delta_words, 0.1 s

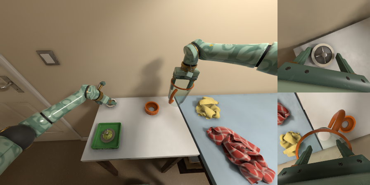R 243 345 421, 0 100 0, -99 0 11, 80. L -212 511 471, 31 84 45, 82 1 -57, 84. Base. Camera 550, 0 67 74, 100 0 0

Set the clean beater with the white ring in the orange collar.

R up 1 open 30 L up 7 near 2 tipaway 1 close 12 B500500500
